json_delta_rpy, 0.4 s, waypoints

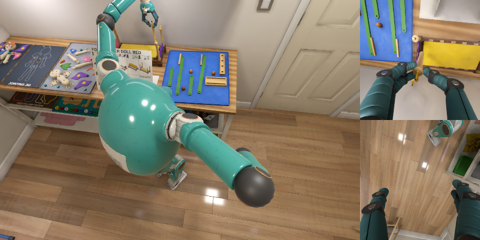R 112 -456 64, 1 1 -100, 64 77 1, 126, tips 0 -75 146, 12 74 147, -12 74 147. L 540 466 303, 5 -6 -100, -54 84 -7, 10, tips 0 13 144, 12 -14 146, -12 -14 146. Base. Camera -218 -452 1024, 36 36 -86, 63 -77 -5

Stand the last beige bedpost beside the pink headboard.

{"right": {"position": {"x": -0.1, "y": 0.1, "z": 0.1}, "index": {"index_x": 0.0, "index_y": -0.1, "index_z": 0.0}, "middle": {"middle_x": 0.0, "middle_y": -0.1, "middle_z": 0.0}}, "left": {"position": {"x": -110.5, "y": 123.2, "z": 8.5}, "rotation": {"roll": 0.2, "pitch": 0.3, "yaw": -1.2}, "grip": 0.00, "thumb": {"thumb_x": 0.0, "thumb_y": -17.2, "thumb_z": -8.2}, "index": {"index_x": 0.0, "index_y": 13.2, "index_z": -5.2}, "middle": {"middle_x": 0.0, "middle_y": 15.1, "middle_z": -6.1}}, "base": {"forward": 0.2, "left": -0.2, "turn_left": 0.0}}
